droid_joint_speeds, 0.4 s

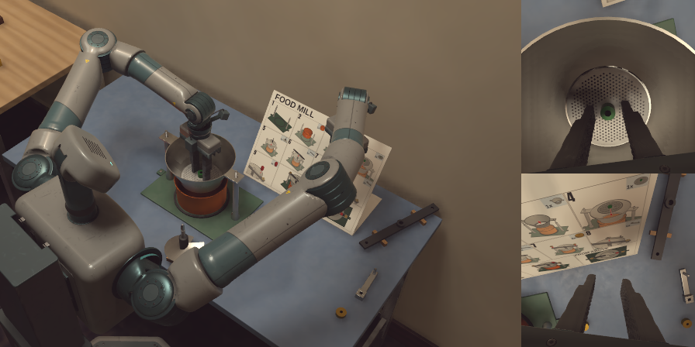R joints 119 21 -125 65 124 -82 46, 740 -209 227, 0 0 -100, -23 -97 0, 38. L joints 109 34 -107 118 -79 78 -100, 516 136 121, -1 1 -100, 0 -100 -1, 39. Torso joints 619. Base. Camera -331 -862 1498, 51 46 -73, 70 -72 4

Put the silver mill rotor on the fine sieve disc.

[0.00, 0.00, 0.00, 0.00, 0.00, 0.00, 0.00, 0.71, 0.16, -0.01, 0.11, -0.02, 0.22, 0.12, 0.18, 0.69, 0.000, 0.000, 0.000, 0.000]
